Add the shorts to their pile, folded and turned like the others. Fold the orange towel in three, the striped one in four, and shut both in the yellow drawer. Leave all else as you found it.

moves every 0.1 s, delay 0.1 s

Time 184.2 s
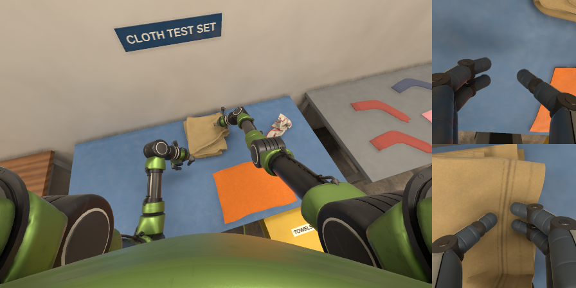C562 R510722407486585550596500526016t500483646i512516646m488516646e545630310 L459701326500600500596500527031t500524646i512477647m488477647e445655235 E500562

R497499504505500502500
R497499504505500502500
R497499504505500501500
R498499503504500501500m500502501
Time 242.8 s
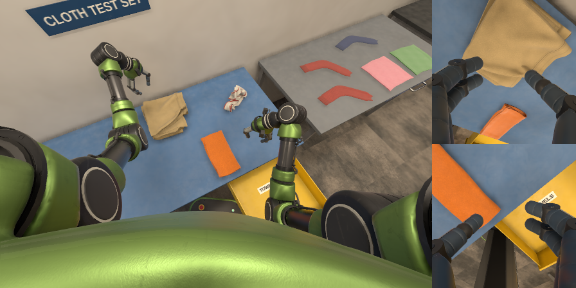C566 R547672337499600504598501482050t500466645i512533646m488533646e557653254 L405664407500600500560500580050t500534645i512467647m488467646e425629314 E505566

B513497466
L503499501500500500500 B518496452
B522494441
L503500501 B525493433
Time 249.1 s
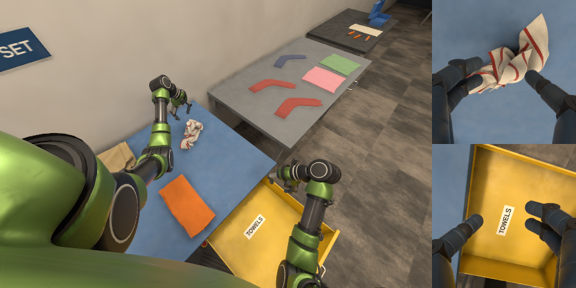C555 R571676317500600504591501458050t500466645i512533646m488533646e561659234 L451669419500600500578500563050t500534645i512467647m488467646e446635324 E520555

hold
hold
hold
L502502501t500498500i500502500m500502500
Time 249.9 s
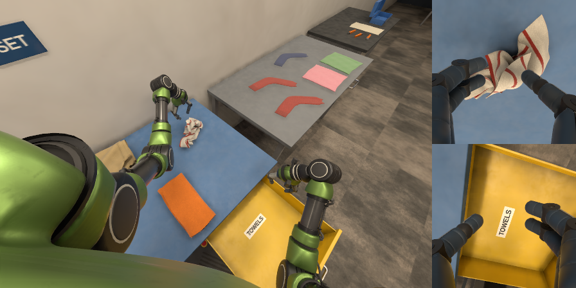C554 R571671320501600504591501458050t500466645i512533646m488533646e560653236 L452665424500600500578500563040t500528644i512472646m488471646e447628328 E520555

L505508510t500502501i500499501
L505510511501501500500t500504501m500499501
L505510512t500500501i500501500m500501500
L505510513501501500500t500499500i500501500
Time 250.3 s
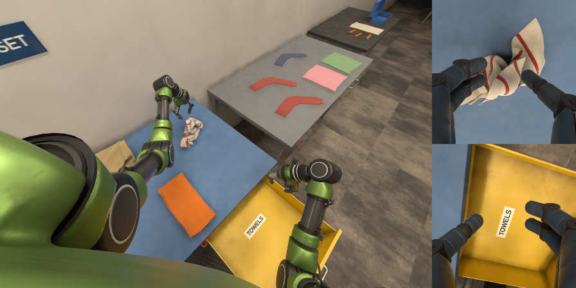C554 R571671320501600504591501458050t500466645i512533646m488533646e560653236 L454668428500600500579500562041t500530645i512472647m488471647e447625331 E520555

L506511513500501500500t500499500
L506511513t500495499i500504499m500504499
L506511513500501500500t500498500i500502500m500503500
L506510512t500493498i500505499m500505499
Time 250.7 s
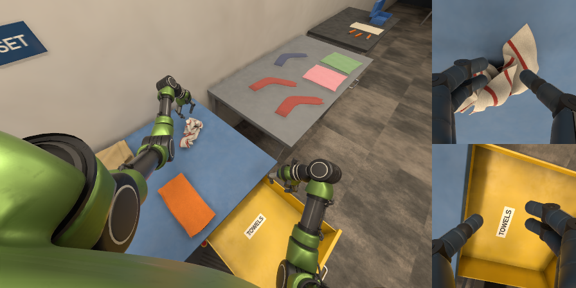C554 R571671320501600504591501458050t500466645i512533646m488533646e560653236 L455673432500600499579500561035t500526645i512474646m488474646e448621335 E520555

L505509512501501500500t500499500i500501500m500502500
L505508511501501500500t500495499i500504499m500503499
L504508509t500501501i500501501m500501501
L504506508t500495499i500504499m500503499
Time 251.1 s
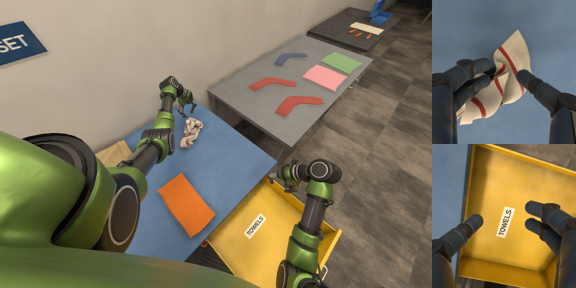C554 R571671319501600504591501458050t500466645i512533646m488533646e560653236 L457676436500600500580500560029t500523645i512477646m488477646e448616339 E520555

L504506506500501500500t500501501i500500501m500500501
hold
Lt500503501
L500499500
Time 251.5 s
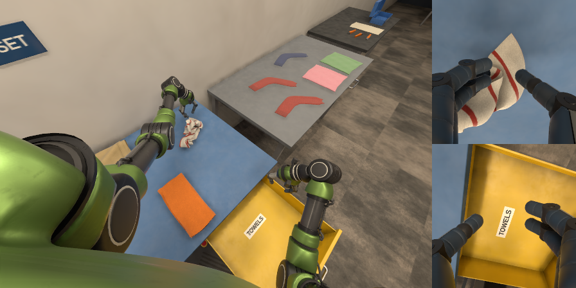C554 R571671319501600504591501458050t500466645i512533646m488533646e560653236 L458678438500600499581500559029t500523645i512477647m488477647e448612342 E520555

hold
hold
hold
L500501499500498500500
L500502501501496500500
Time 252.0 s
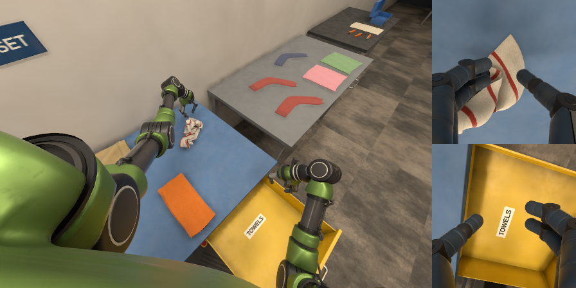C554 R571671319501600504591501458050t500466645i512533646m488533646e560653236 L458678438500600500581500559030t500524645i512477647m488477647e448612342 E520555

L500504502501494500500
L500505502501493500500
L500507502500491500500
L500508502500490500500t500499500i500502500m500501500
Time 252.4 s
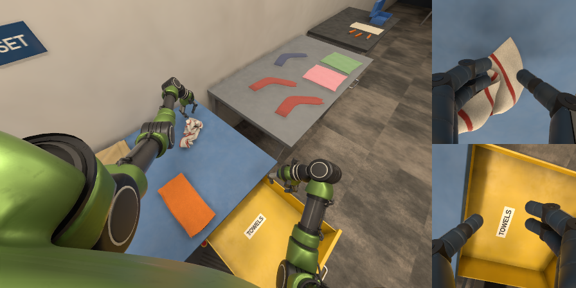C554 R571671319501600504591501458050t500466645i512533646m488533646e560653236 L458679440500600500576500564030t500524645i512477647m488477647e449612342 E520555

L501509501500490500500i500501500
L501510500501490500500
L501511499501491500500
L501512499501492500500m500501500
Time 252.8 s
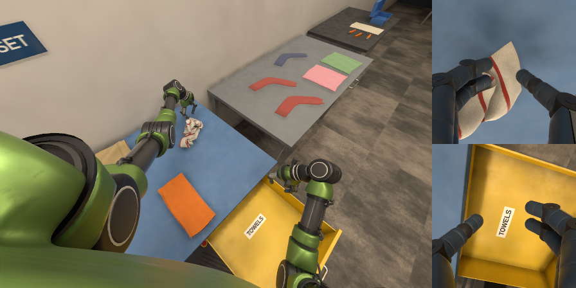C554 R571671319501600504591501458050t500466645i512533646m488533646e560653236 L458683440500600500569500573028t500523645i512478647m488478647e449612342 E520555

L501512498500493501500
L501512497500494501500
L502512497500494500500
L502511496500495500500i500501500
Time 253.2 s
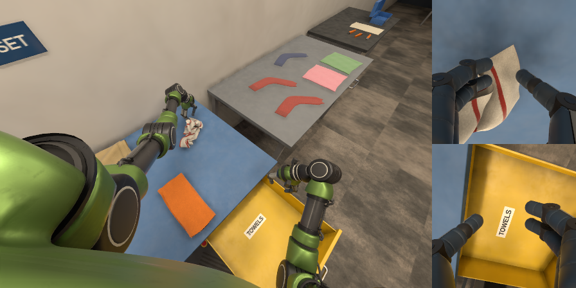C554 R571671319501600504591501458050t500466645i512533646m488533646e560653236 L458687440500600500563500578028t500523645i512478647m488479647e450613341 E520555

L502510496500496500500t500499500
L502509496501496500500
hold
hold
